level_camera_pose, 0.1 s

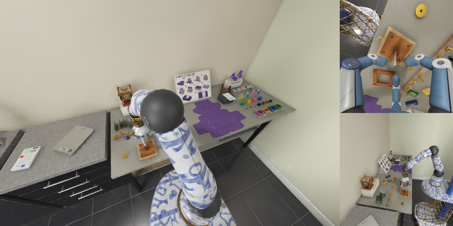R -166 620 392, -1 100 -3, -35 2 94, 44, tips 0 -30 132, 26 15 132, -26 15 132. Base. Camera 759, 0 70 71, 100 0 0
R458655348499600497465502594044t500500500i500500500m500500500 B500500500

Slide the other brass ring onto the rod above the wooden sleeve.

R451654346500600497463502593046t500499500i501501500m499501500
